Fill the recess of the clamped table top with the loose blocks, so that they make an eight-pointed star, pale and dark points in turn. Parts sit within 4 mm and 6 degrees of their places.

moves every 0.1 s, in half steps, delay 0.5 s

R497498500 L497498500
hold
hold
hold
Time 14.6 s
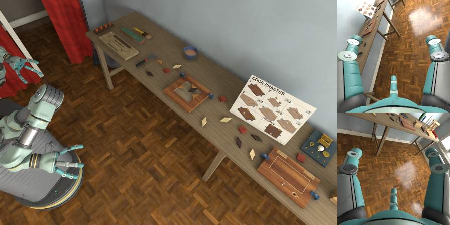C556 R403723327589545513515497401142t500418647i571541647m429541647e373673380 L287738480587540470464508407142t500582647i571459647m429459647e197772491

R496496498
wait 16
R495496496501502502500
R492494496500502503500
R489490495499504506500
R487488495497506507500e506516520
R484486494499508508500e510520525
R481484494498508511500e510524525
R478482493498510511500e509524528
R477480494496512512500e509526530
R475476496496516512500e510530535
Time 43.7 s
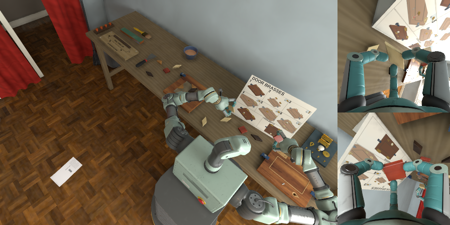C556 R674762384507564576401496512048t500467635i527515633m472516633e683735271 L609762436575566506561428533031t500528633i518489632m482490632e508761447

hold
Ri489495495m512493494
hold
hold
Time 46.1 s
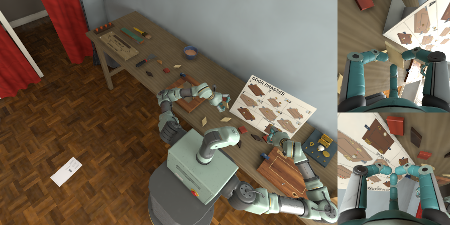C556 R666762392507565576401496512005t500487633i509505633m492505633e676735278 L601762444575566506561428533031t500528632i518488632m482489632e501761454

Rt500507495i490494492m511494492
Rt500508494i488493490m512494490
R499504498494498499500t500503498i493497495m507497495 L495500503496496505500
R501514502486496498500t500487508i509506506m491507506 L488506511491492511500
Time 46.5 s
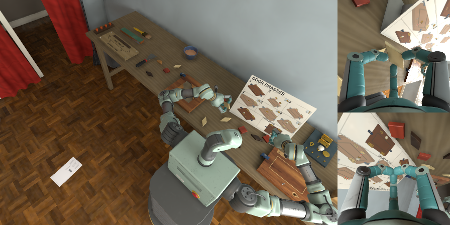C556 R667762391507565576401496512000t500491634i507503635m493503635e676735278 L602762443574567506562428532031t500528632i518488632m482489632e501761454

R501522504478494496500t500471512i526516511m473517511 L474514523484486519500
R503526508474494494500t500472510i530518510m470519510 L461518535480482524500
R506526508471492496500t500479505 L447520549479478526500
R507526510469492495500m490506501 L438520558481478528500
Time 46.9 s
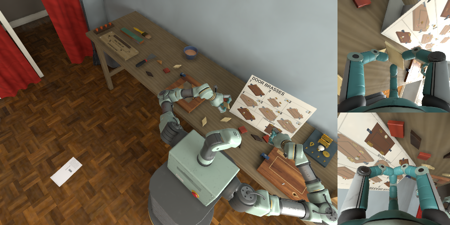C556 R667762391507565576401496512000t500492633i506503634m494502634e676735278 L602762443574566506562428533031t500528632i518488632m482489632e501761454

R508526511468492496500t500496500 L433522561481476528500
R508528511468492496500 L433520561482476530500
R508528511469490497500t500498500 L433522561482476530500
R507530510469490497500 L433520561485476530500
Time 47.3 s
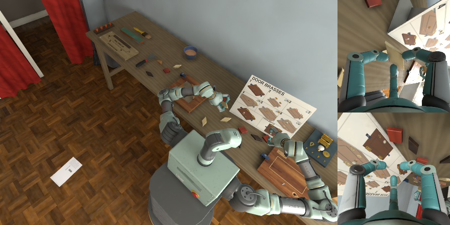C556 R667766392506573568400499509054t500465644i530517645m469518645e677732284 L597765447566575505566439544031t500528632i518488632m482489632e499757455

R508528511469490497500 L433522561486474529500
R508528511469490497500 L433522561486472529500
R508526511469490497500 L433522561488472528500
R508524511470490499500 L433522561489472530500
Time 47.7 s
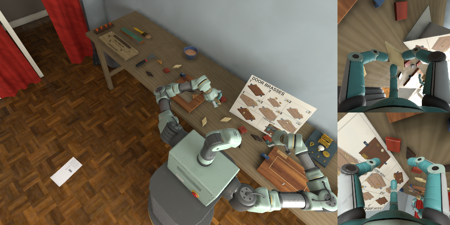C556 R669772393505585553400503504068t500459645i537521645m464521645e677729294 L586769458552585504567456559031t500528632i518488632m482489632e493751456

R508522511470490499500 L433522561492472530500
R510520510470490499500 L433520561492472530500
R507518510468488500500 L436518559493472529500
R507516510468488500500 L443518554493472529500
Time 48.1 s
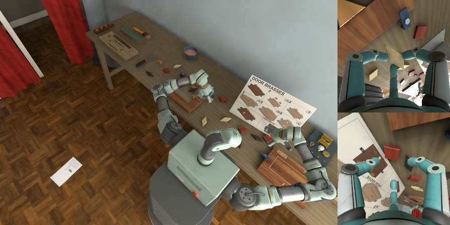C556 R671777395503593537400504497069t500457646i537521645m464521645e676725305 L574774469536593503563474573031t500528632i518488632m482489632e489746456

R506516508471490501500 L453518545495474528500
R505516507474490501500 L467518530497476527500
L481514515499482520500
R502506499491496501500
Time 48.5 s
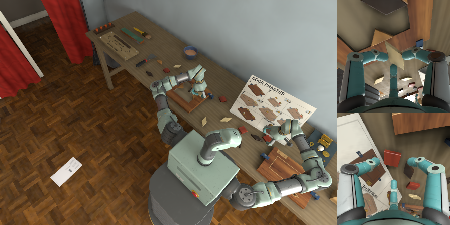C556 R672782397501598520401503490069t500457646i537521645m464521645e674722316 L563778480519598501554488584031t500528632i518488632m482489632e488741457

R499500496
hold
hold
hold
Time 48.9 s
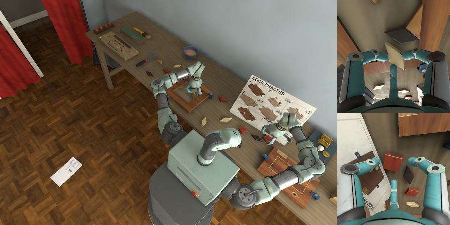C556 R673785398500600503401500483069t500457646i537521645m464521645e670720327 L554782487503600500541499591031t500528632i518488632m482489632e491738458

hold
hold
R502498499 L499496498
hold
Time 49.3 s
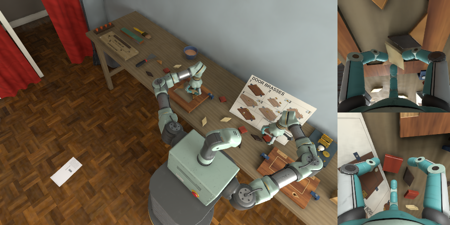C556 R673785398499600500402499483069t500457646i537521645m464521645e670720327 L554783488500600500539500592031t500528632i518488632m482489632e491738458

hold
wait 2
L500498500500502500500
L500502503500504503500
L500508503499504506500
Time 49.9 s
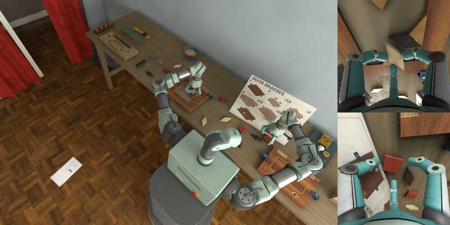C556 R673785399500600500402500482069t500457646i537521645m464521645e670720328 L554783488500600500539500592031t500528632i518488632m482489632e491738458

L501510502
L502510499
L500512497
L500512497
L500510497
Lt500493498i498506498
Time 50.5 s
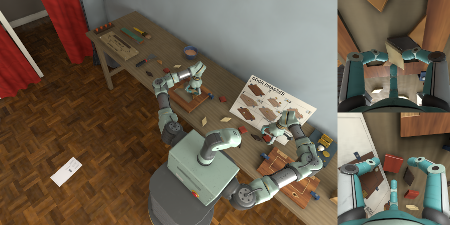C556 R673785399500600500402500483069t500457646i537521645m464521645e670720328 L554784489498600500540501591031t500528632i518488632m482489632e493738458

Lt500493498i497508497m503506497
R499500498 L499500498i498507497m502506497
Li498506498m502505498
Li497507497m503506497
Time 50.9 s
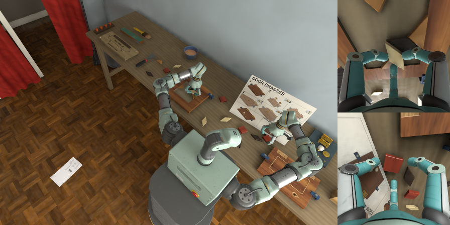C556 R673785399500600500402500483069t500457646i537521645m464521645e670720328 L554786489497600500541501591031t500528631i518488632m482489632e493739458

Li498506498m502505498
hold
Rt500503496i497498496m503498496 Lt500494497i498504498m501504498
R501514494t500505494i496498494m504497494 Lt500498499i499502499m500502499
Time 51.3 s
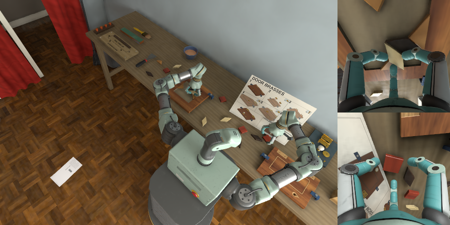C556 R673786399500600500402500483069t500457646i537521645m464521645e669720328 L554787489497600500541501591031t500528632i518488632m482489632e493740458

R503530491499502498500t500505494i496498494m504498494 L499494498t500501500i501500500m499500500
R503538491t500505494i496498494m503498494 Lt500502500i502499500m498499500
R503530493i496498494m504498494 L500490497t500504500i503498500m497498500
R500518497t500502497i496498495m504498495 L500482497t500505500i505497500m495497500
Rt500501498i496497497m504498497 L501472494500502500500t500507505i513493507m487493507
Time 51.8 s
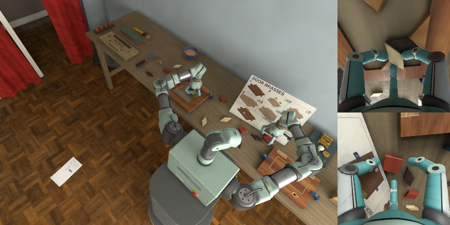C556 R673786399500600500402500483064t500459643i535520643m466520643e670720328 L554787489497600500541501591031t500528632i518488633m482489632e493740458

Rt500502498i500499500m499500500 L509460489500508500500t500512513i516492513m485491513e511472505
Rt500502498m499500501 L520454479500516500500i512494511m487493511e517460507
Rt500501502i496498498m504498498 L545458459500524500500i506497506
Ri494497497m506497497 L564470438500530500500t500503503
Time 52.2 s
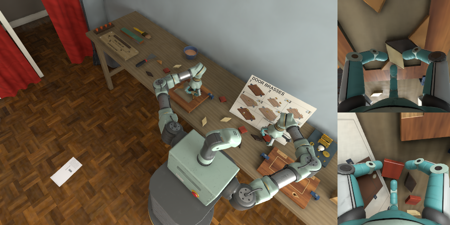C556 R674792398500600499401500483052t500465636i529517635m471517635e670724328 L554786489497600500540501591036t500531632i520487633m480488632e493739458

Rt500501502i493497497m506497497 L585484419499532498500t500500501
Rt500503499 L595492409499534498500t500499500
R499490496 L601496403499534498500
R499478496 L602496402499534498500
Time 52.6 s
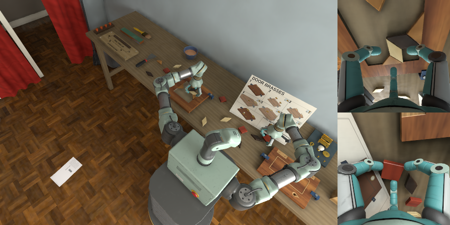C556 R674792398500600500401500483050t500467634i529516634m471516634e670724328 L555780487497600500545501589069t500543644i536479645m464479644e494734459

R502458489509498496500 L602496402499532498500
R507442478520496491500t500504498i493496497m506497497 L602496402499532498500
R516430460531494486500m507497497 L602496402499532498500
R525422441537492484500t500505498i492495497m508496497 L602496402500534500500
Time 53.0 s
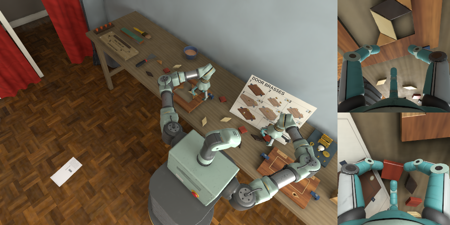C556 R674792398500600500401500483048t500467636i528516633m472516633e670724328 L570778474498600500562501579070t500543646i537478646m462478645e505733460

R532418427541492481500t500506497i491495496 L602496402500534500500
R538416418541492481500t500507497m509496496 L602498402500534497500
R540420414541492481500t500508497i490494495m510495496 L602500402500534497500
R540428414540492480500 L601502403499532498500
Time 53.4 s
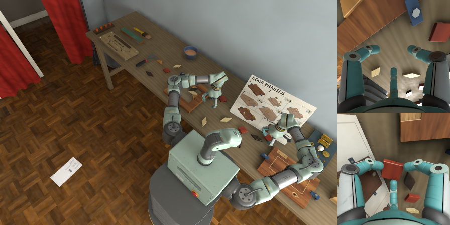C556 R675786396504600506402505482048t500467636i527516633m473515633e673720319 L587778458498600500576501565070t500543646i537478646m462478645e522733460

R540442414541492479500 L601504403499532498500
R538460415540492477500 L600510406499532498500
R538478418540492477500 L596518411500534497500
R533490426538492478500 L587524418500534497500
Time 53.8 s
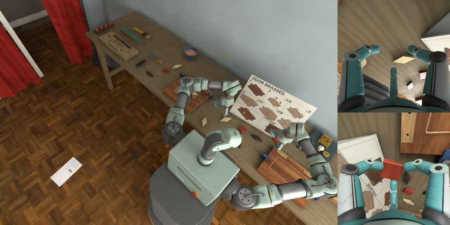C556 R681772385513595529404520480048t500467636i527516633m473515633e677718293 L605778442499600500587501549070t500543646i537478646m462478645e541733455

R525496441536494478500 L566530434500532497500
R516498460531496481500 L544530455499526498500
R505498479521496488500 L523522477499518498500
hold
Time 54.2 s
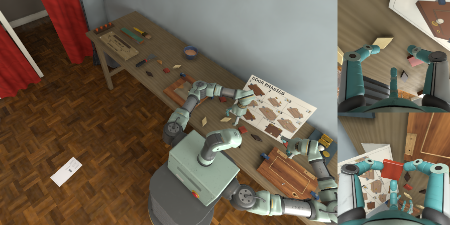C556 R687763373522584549408534482048t500467636i528515633m473515633e675721273 L621779427499600500594501534070t500543646i537478646m462478645e555732448

hold
R497496500502500499500
hold
hold
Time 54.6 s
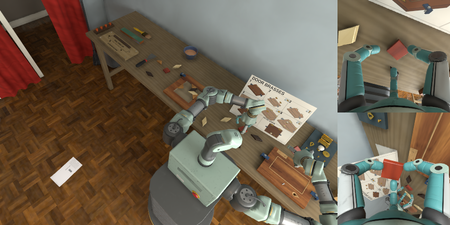C556 R693762362530567568414550489048t500467636i528515633m473515633e667727251 L634784414499600500599501514070t500543646i537478646m462478645e569734438

hold
hold
hold
R495496503 L495498503
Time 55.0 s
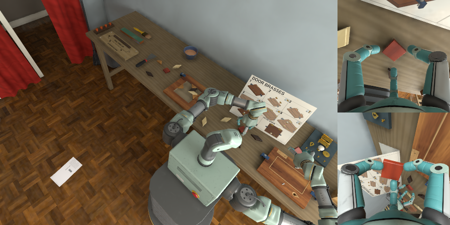C556 R693762361530564570415552489048t500467636i528515633m473515633e667728250 L635785414500600500599500511070t500543646i537478646m462478645e569734438

hold
L495498503
R496496501 L496498501
hold
Rt500508496i490494496m509495497
hold
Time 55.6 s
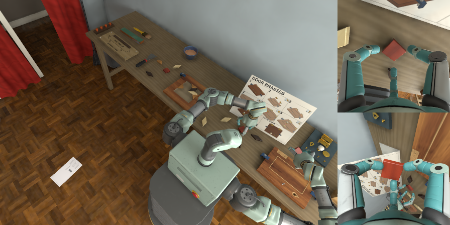C556 R693762361530564570415552489048t500467636i528515633m473515633e667728250 L635785414500600500599500511070t500543646i537478646m462478645e569734438

L497502500t500496495i496503494m505503494
L499518498500498500500t500495494
L500534497500496500500t500496494i497502494m504503494e508532490
L500536497t500496494i497502494m504502494
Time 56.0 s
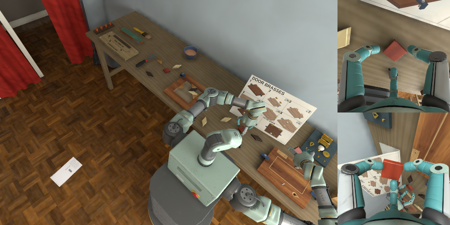C556 R693762362530564571415552489048t500467636i528515633m473515633e667728250 L635785414500600500599500511070t500543646i537478646m462478645e569734438

L499528498t500497496i496502494m504502494
L497514500i496502494m504502495
Lt500498498i496502497m504502498
Lt500498498i500500499m500500501
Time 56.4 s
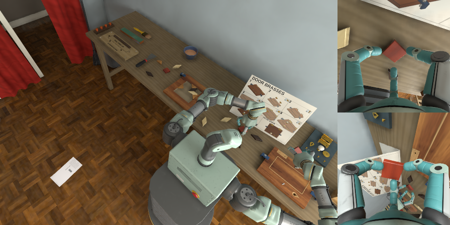C556 R693762361530564571415552489047t500467635i528516634m473514634e667728250 L635788414500600500599500512059t500538640i533481640m468481639e569736438

Lt500497499i499501500m501500500
Ri489493494m509497495 Lt500498502i495503498m505503498
Li494503498m506503497
hold
